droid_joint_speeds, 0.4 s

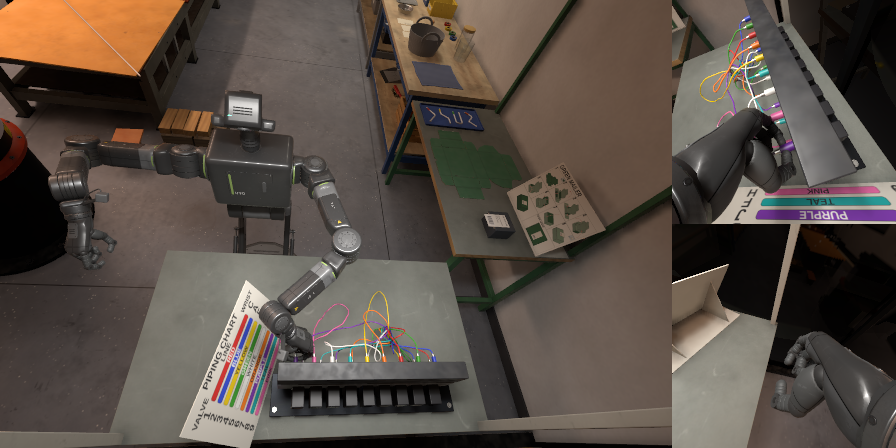R joints 113 96 -86 122 93 -72 46, 375 -372 1163, 7 36 -93, 98 -17 0, 15, tips 17 26 106, 17 68 108, 7 43 74, -10 40 66, -22 39 60. L joints 91 23 -96 69 65 -94 149, 620 191 995, 34 -19 -92, 7 -97 22, 3, tips 20 -33 107, 19 -57 108, 7 -46 63, -10 -43 56, -22 -42 51. Torso joints 340. Base. Camera 819 154 2057, -56 14 -81, 3 99 15

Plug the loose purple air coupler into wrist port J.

[0.00, -0.01, 0.00, -0.01, 0.00, 0.00, 0.00, 0.85, 0.000, 0.000, 0.000, 0.000, 0.000, 0.000, 0.000, 0.000, 0.000, 0.000, 0.000, 0.000, 0.000, 0.000, 0.000, 0.01, 0.00, 0.01, -0.01, 0.00, -0.01, -0.01, 0.90, -0.001, 0.019, 0.003, -0.002, -0.021, 0.002, 0.000, 0.001, 0.002, 0.000, 0.000, 0.000, 0.000, 0.000, 0.000, 0.000, 0.000, 0.000, 0.000]
